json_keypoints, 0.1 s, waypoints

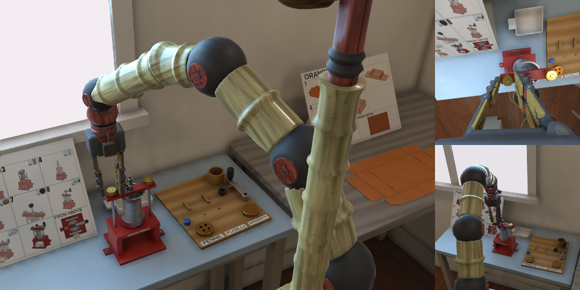R 706 75 230, -1 -1 -100, -30 -95 1, 35. Camera -304 641 1118, 61 -57 -55, -67 -74 3
{"arm": {"points": [706.7, 75.4, 350.1, 713.9, 100.9, 229.8, 697.4, 48.2, 230.4]}}

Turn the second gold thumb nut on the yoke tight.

{"arm": {"points": [706.2, 74.4, 349.7, 707.4, 83.6, 229.6, 703.3, 63.8, 229.7]}}
